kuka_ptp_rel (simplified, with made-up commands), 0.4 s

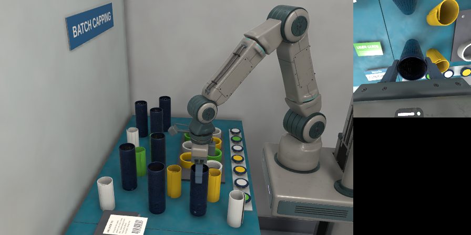R joints -32 17 1 119 0 45 33, 413 227 164, 0 0 -100, 0 -100 0, 59. Torso joints 488. Base. Camera 369 1061 756, 13 -89 -43, -99 -14 0

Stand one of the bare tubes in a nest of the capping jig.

PTP_REL {A1 0.69, A2 -6.72, A3 0.04, A4 -5.34, A5 0.19, A6 12.09, A7 -0.78}
GRIP(51.7)
